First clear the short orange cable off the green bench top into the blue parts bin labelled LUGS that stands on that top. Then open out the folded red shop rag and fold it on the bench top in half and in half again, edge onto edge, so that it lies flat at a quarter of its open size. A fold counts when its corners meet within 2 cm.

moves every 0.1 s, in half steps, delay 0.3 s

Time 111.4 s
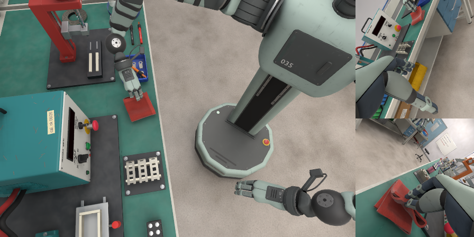C566 R467677353510597477540475412000t513533605i521542606m505543606r492536547e481585391 L563661265500600501594500466081t513510603i518411604m503411605r489410602e637565259

hold
hold
hold
R502500502t506540475
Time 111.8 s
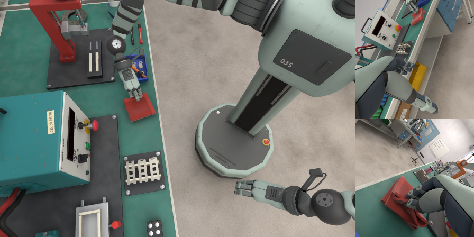C566 R467680354512595472538469413000t513533605i521542606m505543607r492536547e481590394 L563661265500600501594500466081t513510603i518411604m503411605r489410602e637565259

R502502504t504530483i496488493m498487490r500499501
R501504506t501509495i499502498m500501496r500499504
R499502508t500492499i501512500m500511498r500497506
R499502508t500488500i503512500m499512499r500498506
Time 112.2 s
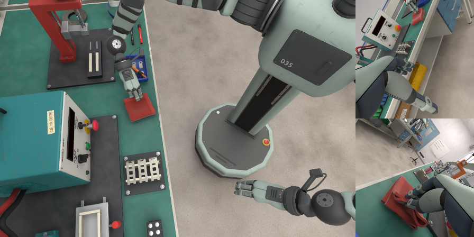C566 R466681354512595472538469413000t512533605i519543606m506543606r492536547e481590395 L563661265500600501594500466081t513510603i518411604m503411605r489410602e637565259

R499500510t499487501i502510500m499511501r500499505
R496500514t500493501i500505500m500505501
R496500518t500498501i500501500m500501501
R496500520t500501500i499499500m500499500
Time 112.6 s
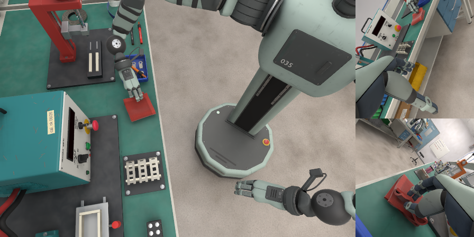C566 R466682356512595472538469413019t513524604i520555605m505555605r492533554e481591396 L563661265500600501594500466081t513510603i518411604m503411605r489410602e637565259

R494498519
R494496519i500499500
R496494520
R496490516
